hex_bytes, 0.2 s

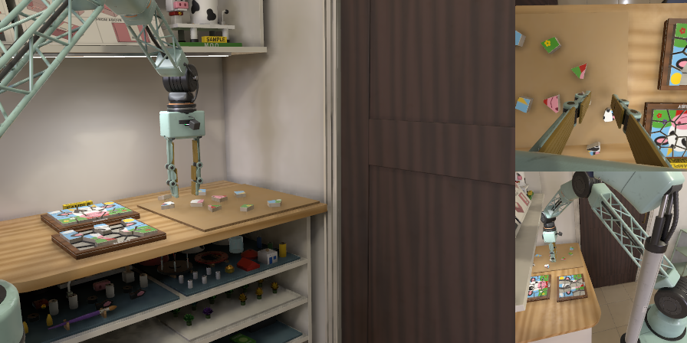R -238 349 1618, -1 100 -2, -87 -2 -49, 53. Base. Camera 425, -1 18 98, 100 3 0

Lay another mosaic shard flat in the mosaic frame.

7475A28007FB7F779AAD0800800800
